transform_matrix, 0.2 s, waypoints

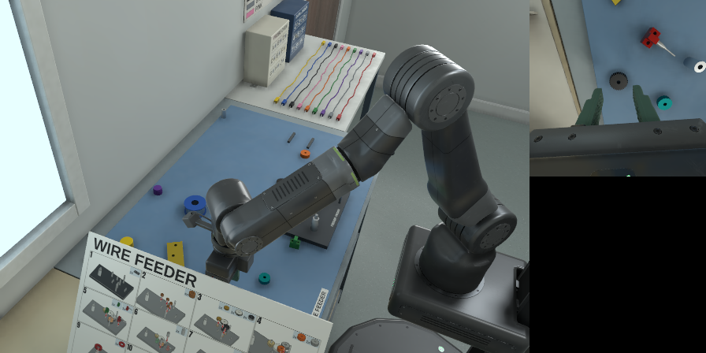R 496 326 917, 0 0 -100, 1 -100 0, 41. Base. Camera 253 843 1688, 26 -72 -64, -92 -39 7
matrix: 1.000 0.006 -0.002 0.496 0.006 -1.000 0.000 0.326 -0.002 0.000 -1.000 0.917; gripper: 0.041
base: 0.000 0.000 0.000

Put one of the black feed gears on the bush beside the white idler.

matrix: 1.000 0.003 0.000 0.496 0.003 -1.000 0.004 0.326 0.000 -0.004 -1.000 0.909
